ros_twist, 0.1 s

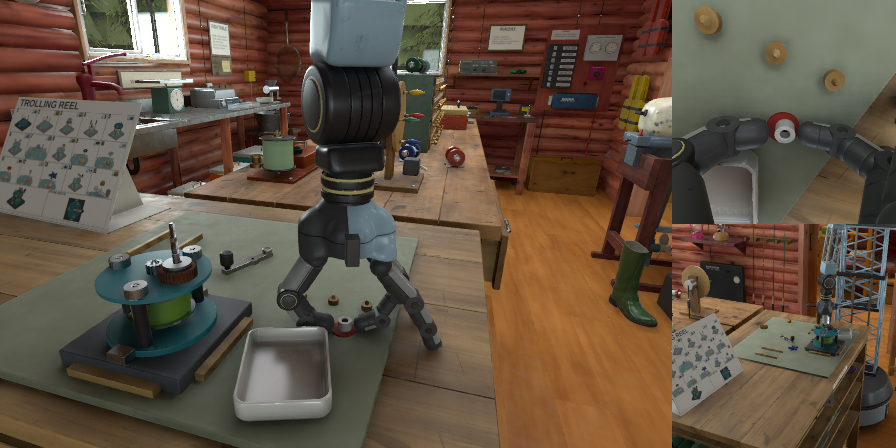R 637 -50 915, 0 0 -100, -95 -31 0, 24, tips 0 -25 157, 30 106 171, 0 22 159, -30 106 170. Camera 551 377 1223, 21 -91 -35, -97 -23 1

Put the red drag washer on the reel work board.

twist: {linear: {x: 0.000, y: 0.000, z: 0.000}, angular: {x: 0.00, y: 0.00, z: 0.00}}
gripper: {position: 0.031}
thumb: {thumb_x: 0.000, thumb_y: 0.000, thumb_z: 0.000}
index: {index_x: 0.000, index_y: 0.000, index_z: 0.000}
middle: {middle_x: 0.000, middle_y: 0.000, middle_z: 0.000}
ring: {ring_x: 0.000, ring_y: 0.000, ring_z: 0.000}
